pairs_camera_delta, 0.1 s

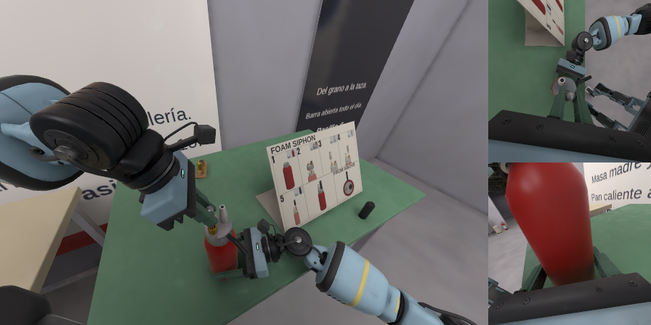R -65 256 438, -98 20 4, -9 -60 79, 76. L -65 97 305, 42 65 63, 26 58 -77, 16. Base. Head 12 37. Camera 523, 0 -80 -60

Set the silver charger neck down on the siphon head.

R: position x=+0 y=+0 z=+0 rotation rx=+0.2 ry=+0.0 rz=-0.1 grip=-12 | L: position x=+0 y=+3 z=+2 grip=-6 | base forward=+0 left=+0 turn_left=+0.0 | head pan=-0.1 tilt=+0.0
